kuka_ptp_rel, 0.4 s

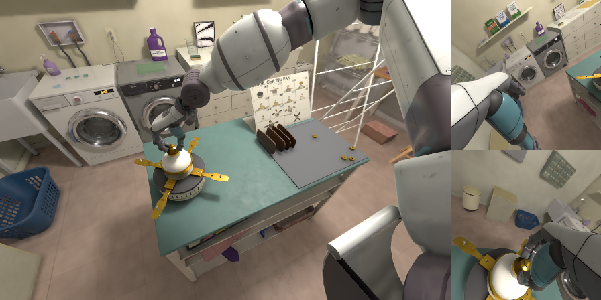R joints 134 36 -135 112 96 -21 9, 644 -45 236, 1 -1 -100, 50 86 0, 29, tips 22 33 153, 34 83 154, 9 82 155. L joints 13 84 46 125 89 -98 31, 454 478 557, 0 0 -100, -100 0 0, 119, tips 21 14 152, 30 -130 154, 6 -130 154. Torso joints 529. Base. Head -25 46. Camera 150 -33 686, 63 -29 -72, -42 -91 0

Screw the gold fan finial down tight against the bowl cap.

R: PTP_REL {A1 -10.56, A2 4.17, A3 14.12, A4 -4.84, A5 13.56, A6 -12.48, A7 -30.13}
L: PTP_REL {A1 0.12, A2 -0.28, A3 0.22, A4 -0.10, A5 -0.02, A6 -0.25, A7 -0.25}
